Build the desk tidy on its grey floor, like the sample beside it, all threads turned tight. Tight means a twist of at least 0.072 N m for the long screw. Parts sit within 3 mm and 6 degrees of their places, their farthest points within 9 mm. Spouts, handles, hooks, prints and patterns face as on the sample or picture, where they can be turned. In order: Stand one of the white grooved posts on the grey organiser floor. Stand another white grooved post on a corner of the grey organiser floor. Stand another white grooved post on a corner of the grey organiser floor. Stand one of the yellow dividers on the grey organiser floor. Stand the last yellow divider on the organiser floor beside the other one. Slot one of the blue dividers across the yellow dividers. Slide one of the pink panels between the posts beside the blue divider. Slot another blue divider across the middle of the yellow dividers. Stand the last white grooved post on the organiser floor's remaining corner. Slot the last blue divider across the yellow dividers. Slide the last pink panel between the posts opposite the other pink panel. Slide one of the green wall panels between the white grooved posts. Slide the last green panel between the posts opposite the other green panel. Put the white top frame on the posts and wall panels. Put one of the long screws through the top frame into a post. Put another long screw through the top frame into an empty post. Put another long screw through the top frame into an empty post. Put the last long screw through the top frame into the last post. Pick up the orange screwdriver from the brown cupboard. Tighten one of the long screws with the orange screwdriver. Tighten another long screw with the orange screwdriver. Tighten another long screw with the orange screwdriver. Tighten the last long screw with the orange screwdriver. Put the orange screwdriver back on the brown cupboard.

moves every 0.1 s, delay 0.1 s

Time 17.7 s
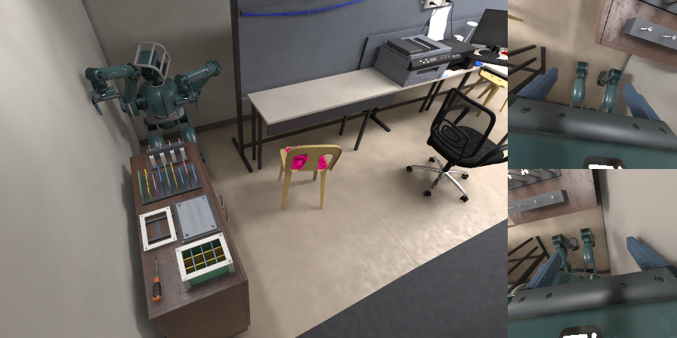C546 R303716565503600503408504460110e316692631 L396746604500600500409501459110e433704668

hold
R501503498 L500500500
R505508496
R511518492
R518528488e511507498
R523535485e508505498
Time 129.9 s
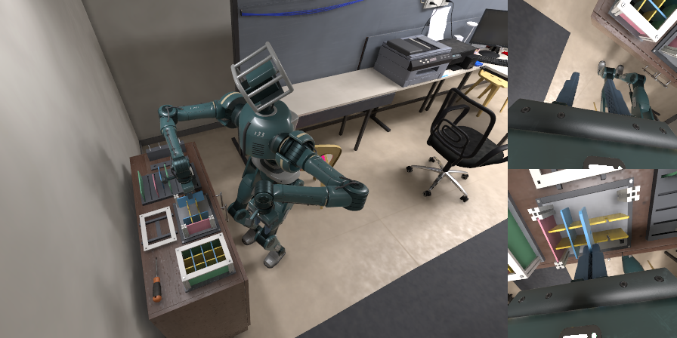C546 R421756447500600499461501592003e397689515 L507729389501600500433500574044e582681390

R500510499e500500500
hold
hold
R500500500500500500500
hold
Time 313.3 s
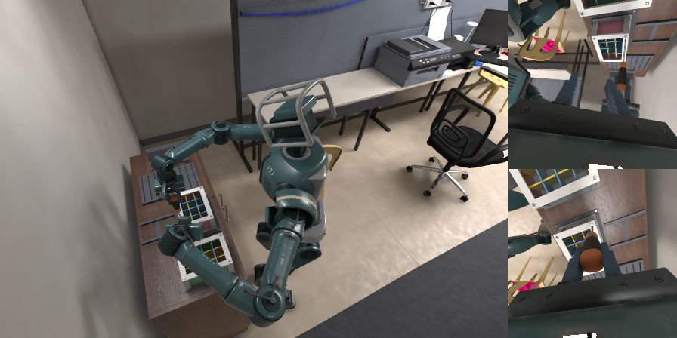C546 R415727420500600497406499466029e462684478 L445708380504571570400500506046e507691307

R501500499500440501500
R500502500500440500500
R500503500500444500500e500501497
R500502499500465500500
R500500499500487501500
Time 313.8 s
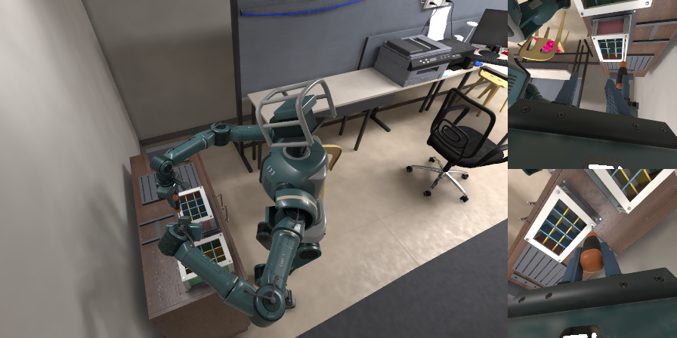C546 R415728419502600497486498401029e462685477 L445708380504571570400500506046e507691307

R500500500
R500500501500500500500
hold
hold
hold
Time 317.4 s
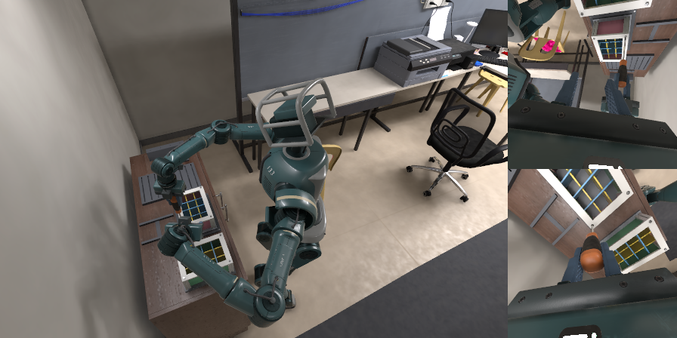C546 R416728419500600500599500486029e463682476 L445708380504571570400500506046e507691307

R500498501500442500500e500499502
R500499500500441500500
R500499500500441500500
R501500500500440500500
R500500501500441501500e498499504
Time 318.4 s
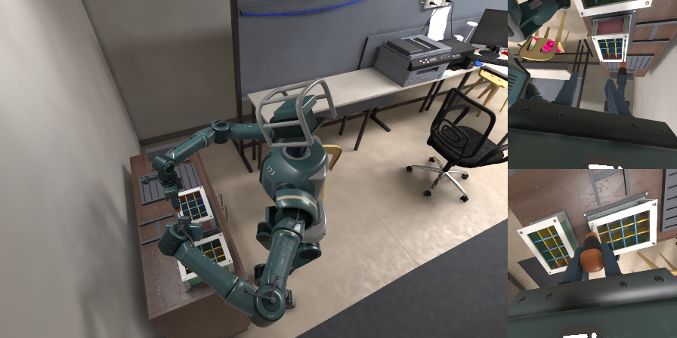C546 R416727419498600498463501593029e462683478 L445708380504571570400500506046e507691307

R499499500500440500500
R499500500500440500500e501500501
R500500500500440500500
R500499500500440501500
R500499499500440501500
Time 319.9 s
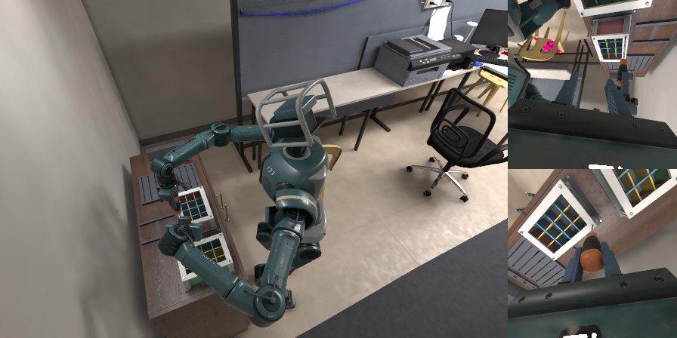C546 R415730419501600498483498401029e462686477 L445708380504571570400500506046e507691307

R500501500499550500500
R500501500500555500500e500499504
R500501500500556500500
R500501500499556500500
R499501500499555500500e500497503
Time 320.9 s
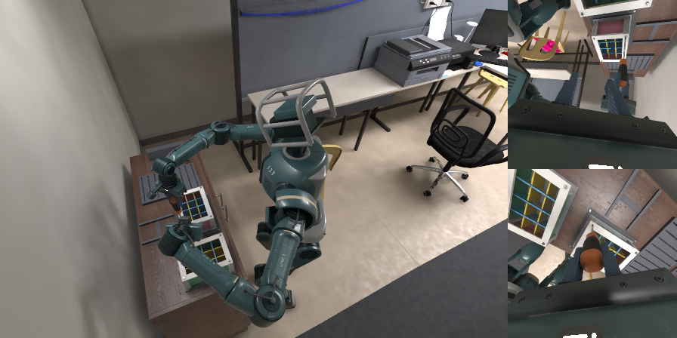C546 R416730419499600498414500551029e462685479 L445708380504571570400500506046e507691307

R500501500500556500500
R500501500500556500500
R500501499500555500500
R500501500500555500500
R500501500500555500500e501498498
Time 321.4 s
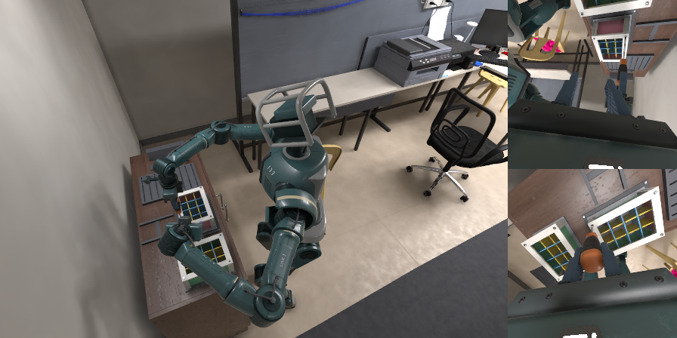C546 R416730419498600499500501600029e462684478 L445708380504571570400500506046e507691307

R500501500500556500500
R500501500500556500500
R500501500500556500500e501498498
R500501500500556500500
R500501500500556500500
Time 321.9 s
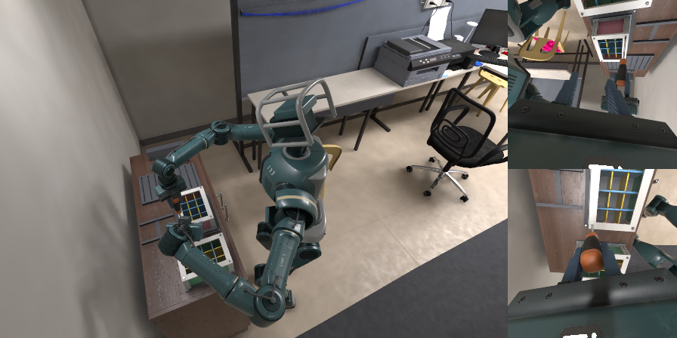C546 R416730419499600500585501552029e462683477 L445708380504571570400500506046e507691307

R500501500500552500500
R500501500500532500500
R500501500500512500500e500496498
hold
hold
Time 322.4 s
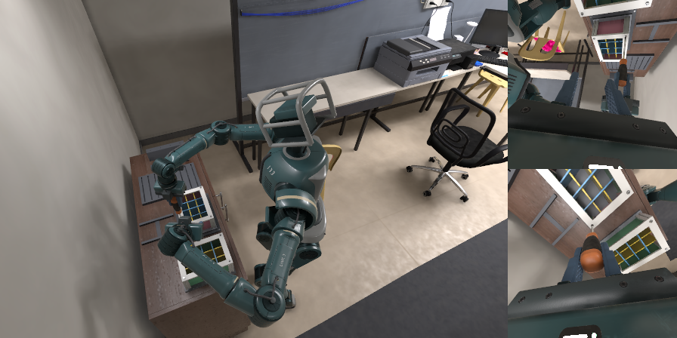C546 R416730419500600500599500484029e463683477 L445708380504571570400500506046e507691307

R500496499
R500491499500495500500
R500490500500475500500
R500494500500453500500
R500498501500442500500
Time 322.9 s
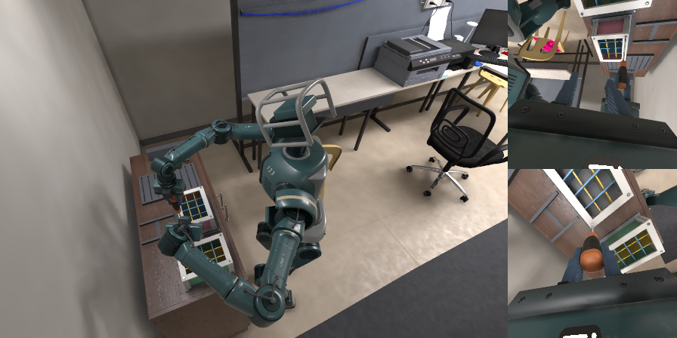C546 R416727419500600500600500498029e463682476 L445708380504571570400500506046e507691307

R500499500500441500500e500499502
R500499500500441501500
R500499500500441501500
R500500501501441500500
R500500501501441500500e500499502
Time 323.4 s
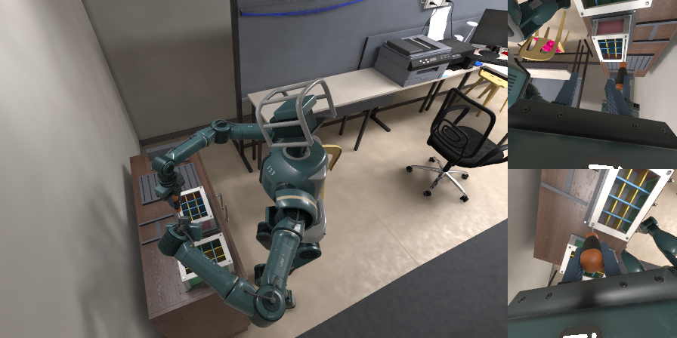C546 R416727419498600499557502582029e463682477 L445708380504571570400500506046e507691307

R500500500500441500500
R500500500500440500500
R500500500500440500500
R499500500500440501500e499501501
R499499500500440501500
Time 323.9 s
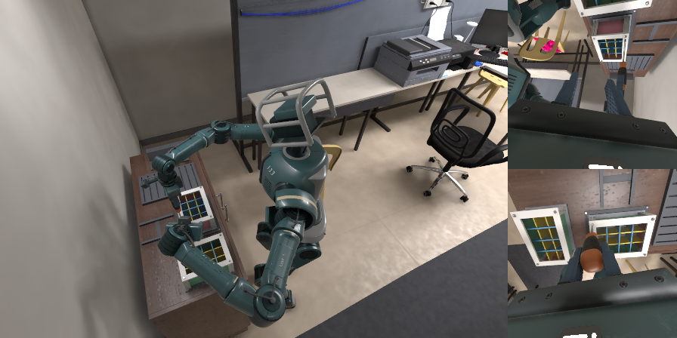C546 R416727419498600498453501588029e462684478 L445708380504571570400500506046e507691307

R500499500501441501500
R500500500501441500500e501501499
R500500500500440500500
R499500500500441500500
R500500500500440501500e500500498
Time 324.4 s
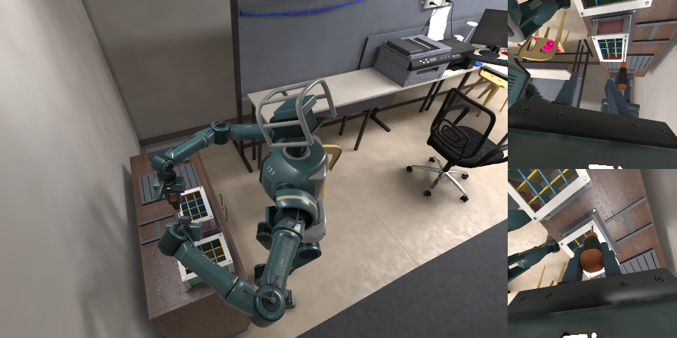C546 R416727419500600497401499487029e462684478 L445708380504571570400500506046e507691307

R500500499500440501500
R500500499501440501500
R500501499501440500500
R500504500500445500500e500500499
R500507500500468500500
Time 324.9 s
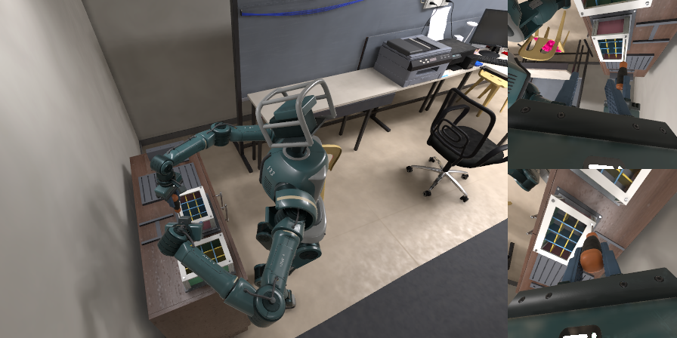C546 R415727419501600498467498406029e462685476 L445708380504571570400500506046e506691307

R500508500500495500500
R500506500500517500500
R500502501500531500500
R500500500499542500500
R500500500499551500500
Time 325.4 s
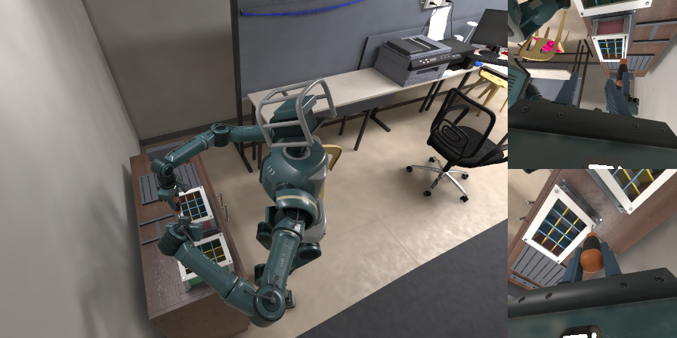C546 R415730419501600498471498404029e462686477 L445708380504571570400500506046e507691307

R500500500499555500500e499498504
R500500500499555500500
R500500500499555500500
R500500499499555500500e499497501
R500500499499556500500
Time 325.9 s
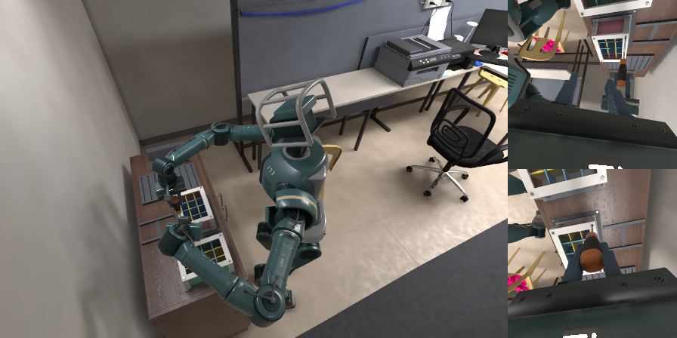C546 R416730419500600497408499462029e462686479 L445708380504571570400500506046e507691307

R500500499499556500500
R500500500499556500500
R500500500499555500500e500498501
R500500500499555500500
R500500499499556500500
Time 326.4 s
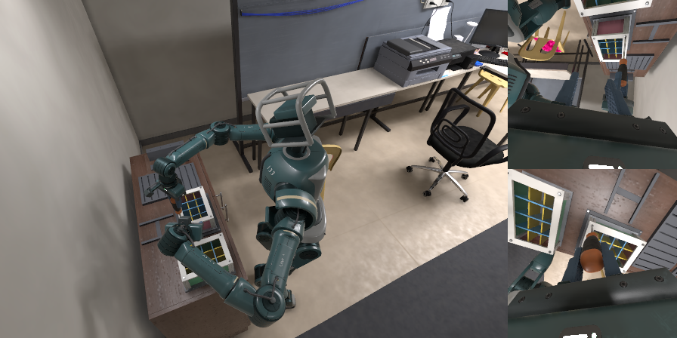C546 R416730419498600498426500567029e462685479 L445708380504571570400500506046e507691307

R500500499499556500500e500497498
R500500499499556500500
R500500500499556500500
R500500499499555500500
R499500499499555500500e501497498
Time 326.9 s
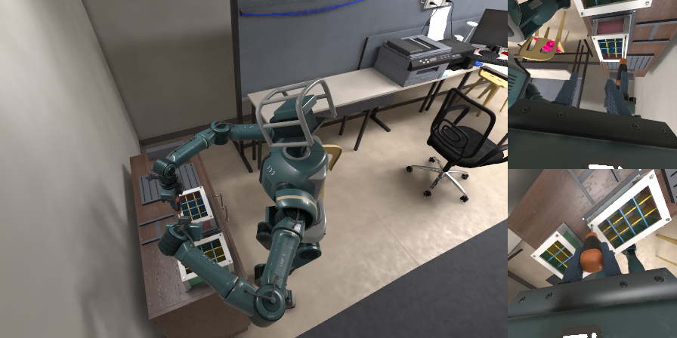C546 R416730419498600500520501598029e462684478 L445708380504571570400500506046e507691307

R500500499499556500500
R500500499499556500500
R500501499499556500500
R499501500499556500500e500498499
R499500500499552500500
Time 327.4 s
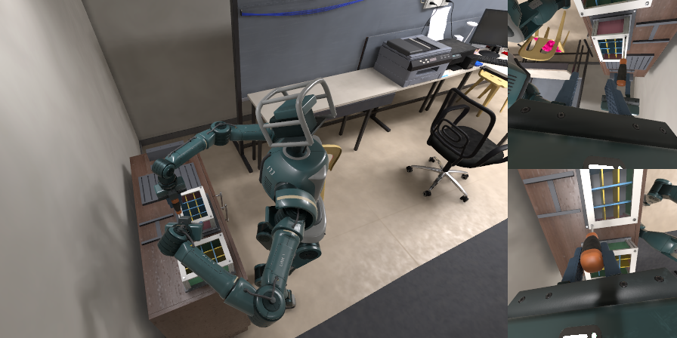C546 R416730419500600500594500533029e462684476 L445708380504571570400500506046e507691307

R500496499499533500500
R500491499500508501500
R500491500500477501500
R500494501500453500500
R500498501501443500500e500498500
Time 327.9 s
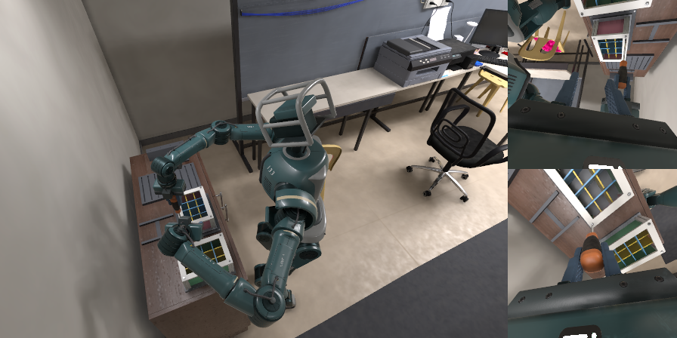C546 R416727419499600500600501499029e463682476 L445708380504571570400500506046e507691307

R500499500501442500500
R500499500500440500500
R500500500500440500500
R500500501500440500500e499500503
R500500500501441500500
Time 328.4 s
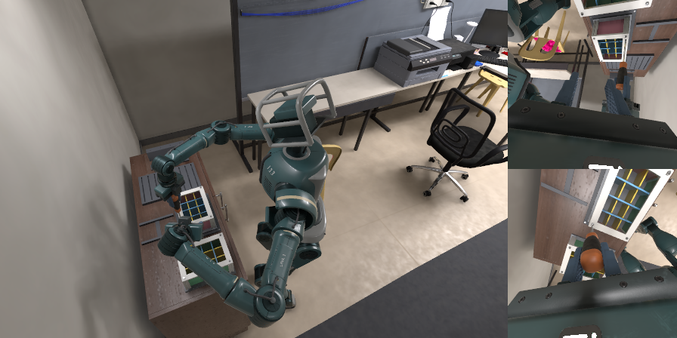C546 R416727419498600499548502588029e463683477 L445708380504571570400500506046e507691307

R500499500500441501500
R500500500500441500500e500500503
R499500501500440500500
R500499500501441501500
R500500500501440501500
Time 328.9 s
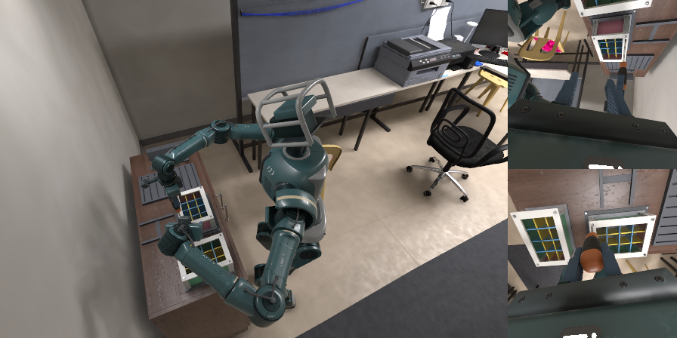C546 R416727419498600497444501583029e462683478 L445708380504571570400500506046e507691307

R500500500500441500500e500501501
R499500500500441500500
R499499500500441501500
R500500499501440500500e502500497
R500500500501440500500
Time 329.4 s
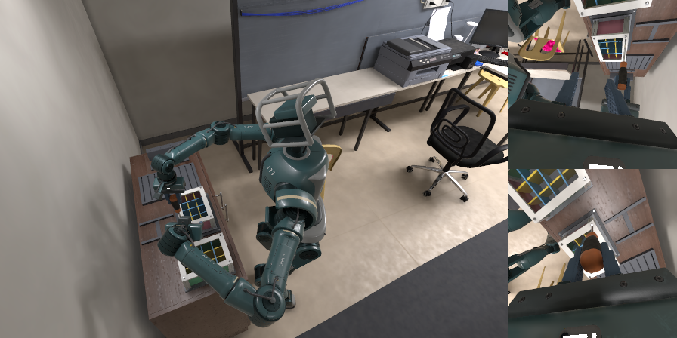C546 R415727419499600496401499487029e462685478 L445708380504571570400500506046e507691307

R500500500500440501500
R500500499500440501500
R500502500501440500500e502500498
R500503499501444500500
R500502499500466500500
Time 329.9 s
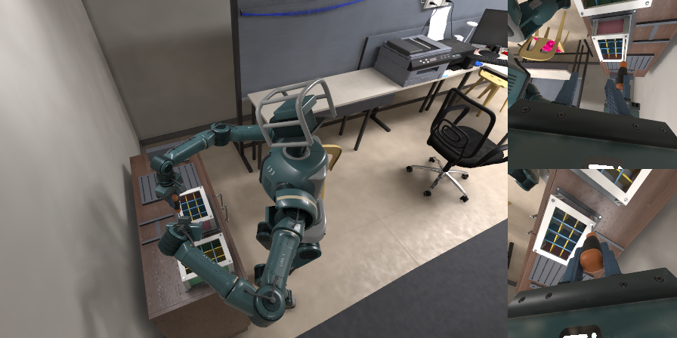C546 R415728419501600498468498405029e462685476 L445708380504571570400500506046e507691307

R500501500500487500500
hold
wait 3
R500499500
hold
hold
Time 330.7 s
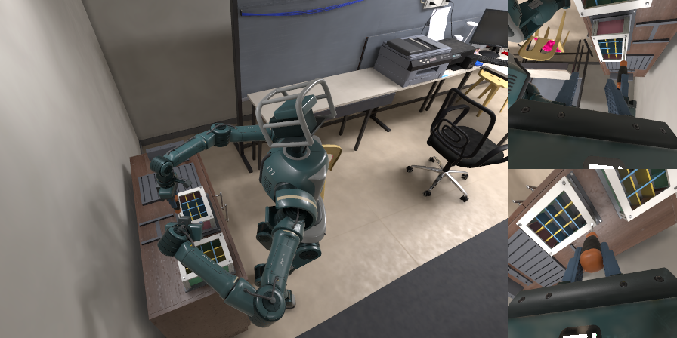C546 R415728419501600499498499400029e462685476 L445708380504571570400500506046e507691307

hold
R501504500500503500500
R501508501500508500500
R500507501499519500500
R500502501499531499500
R500500500500542499500e501498502
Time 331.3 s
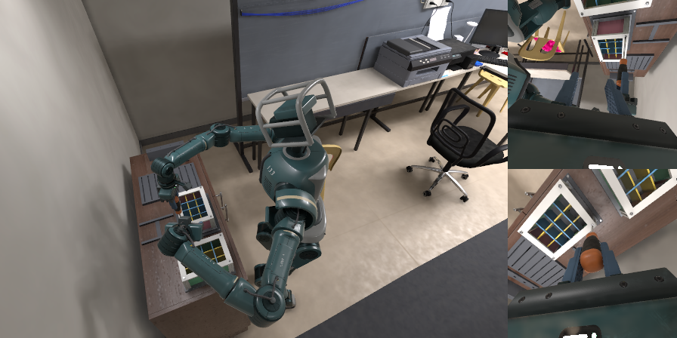C546 R416730419501600498483498401029e462687477 L445708380504571570400500506046e507691307

R500500500500550500500
R500500500500555500500
R500500500500555499500
R500500500500555499500e501497502
R501500500500556500500
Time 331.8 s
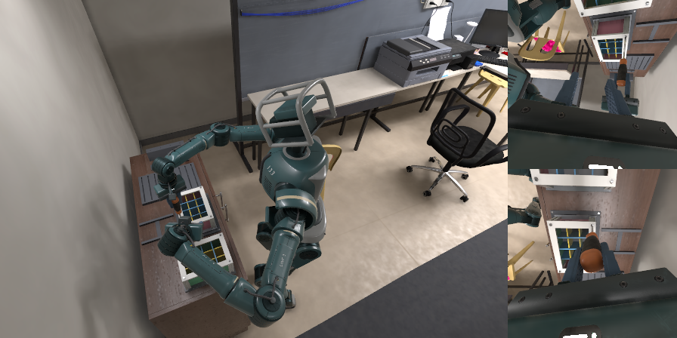C546 R415730420500600497412499452029e462687478 L445708380504571570400500506046e507691307

R501500500500556500500
R500500500500555500500
R500501500499556499500e500498502
R500501500499556500500
R500501500500556500500
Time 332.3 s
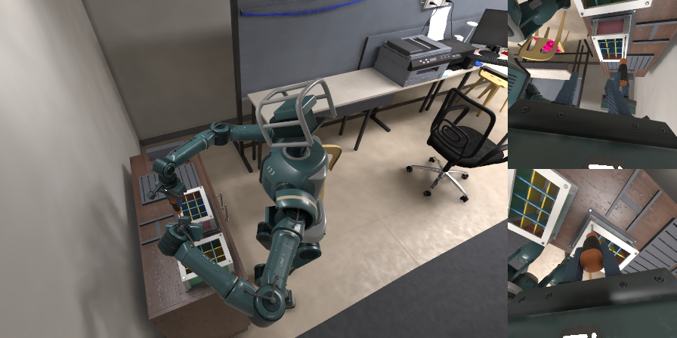C546 R416730420499600498414500551029e462686479 L445708380504571570400500506046e507691307

R500501500500555499500
R500501500500555500500e501497499
R500501500500556500500
R500501500500556500500
R500501500500556500500
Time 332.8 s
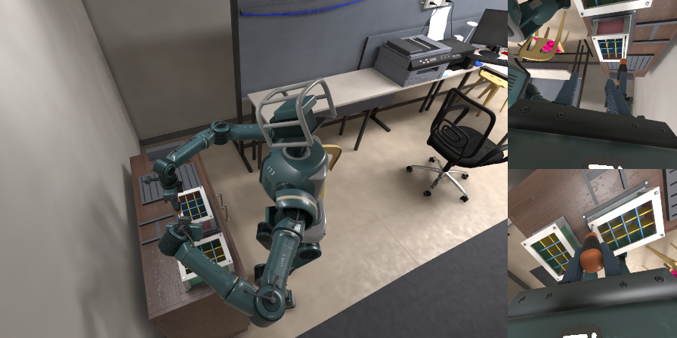C546 R416730419498600499499501600029e462685478 L445708380504571570400500506046e507691307

R500501500500555500500e501498499
R500501500500555499500
R500501500500556499500
R500501500500556500500
R500501500500556500500e501497499
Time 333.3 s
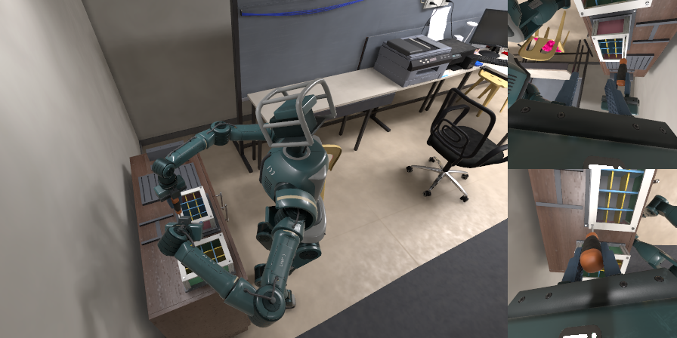C546 R416730419499600500579501561029e462685477 L445708380504571570400500506046e507691307

R500501500500552499500
R500501500501533499500
hold
R501501500
hold
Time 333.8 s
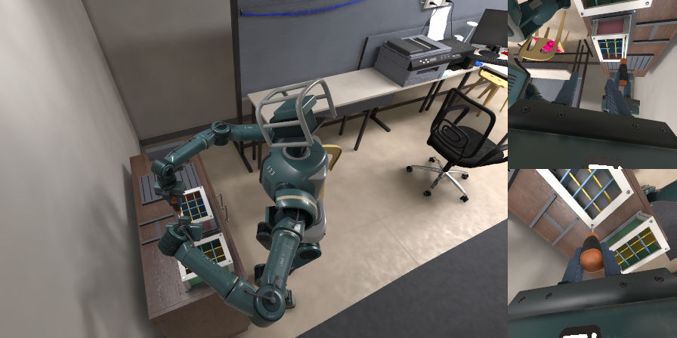C546 R416730419500600500599500484029e463684476 L445708380504571570400500506046e507691307

R501500500
R500496500
R500491500500496500500
R501490500500475500500
R501494500500453500500
R500498500500443500500e501498504
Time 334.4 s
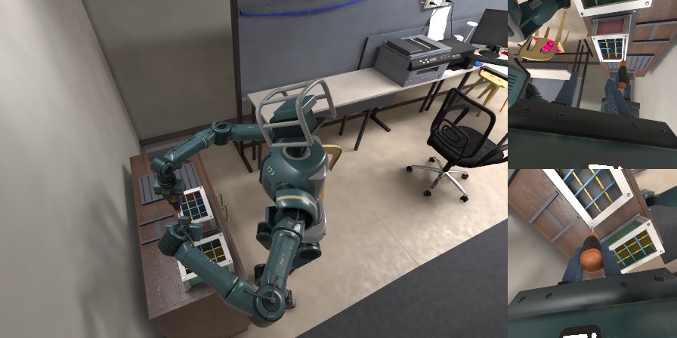C546 R416728419500600500600500499029e463683476 L445708380504571570400500506046e507691307

R500499501500441500500
R500499501500441500500
R500500500500440500500
R500500500500441500500e500501504
R500500500500440500500
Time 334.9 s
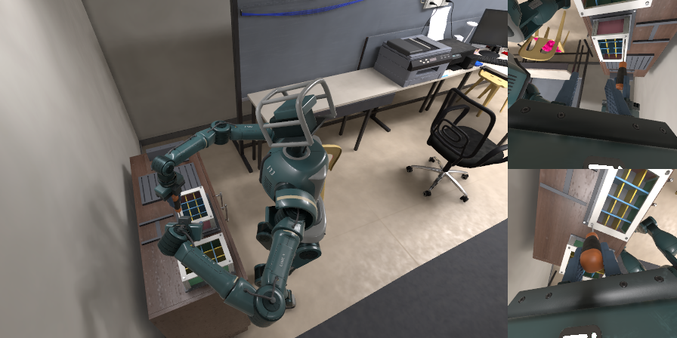C546 R416727419499600500558501582029e462683477 L445708380504571570400500506046e507691307

R500499500500441501500
R500500500500441501500e499500503
R499500501500440500500
R499499500500440500500
R500499500500441500500e500500500
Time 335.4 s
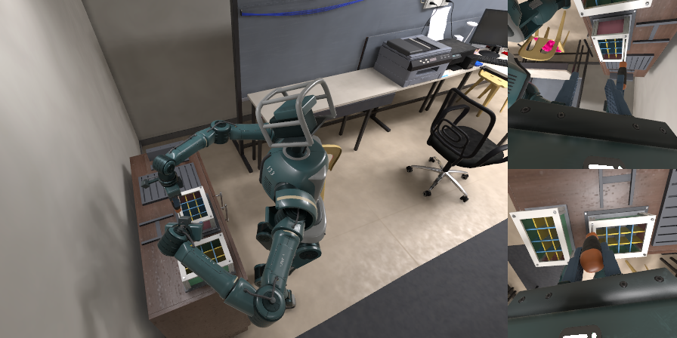C546 R416727420498600498443501582029e462684479 L445708380504571570400500506046e507691307

R500500500501440501500
R500500500501440501500
R500500499500440500500
R500500500500441500500e500499499
R500500500500441500500
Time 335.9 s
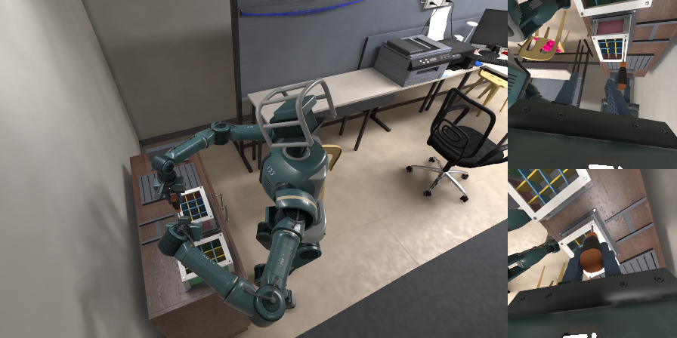C546 R416727419500600497401499487029e462685478 L445708380504571570400500506046e507691307

R500499500500441501500
R500500499500440501500
R500502499500440501500e500499497
R500503499500444500500
R500502500500465500500
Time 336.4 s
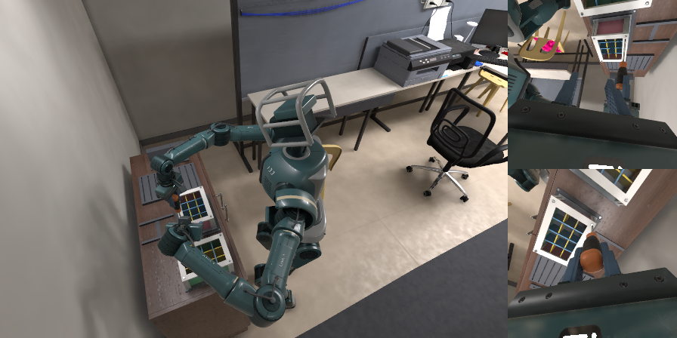C546 R416728419501600497467498406029e462685477 L445708380504571570400500506046e507691307

R500501500500487500500
hold
hold
R500504500500503500500
R500508501500508500500
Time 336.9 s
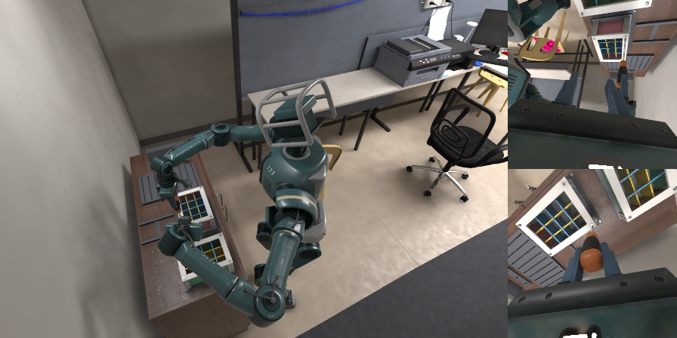C546 R416728419501600498498498400029e462686476 L445708380504571570400500506046e507691307

R500507501500519500500
R500502501500530500500
R500500500500537500500
R500500500500541499500e500497500
R500500500500542500500
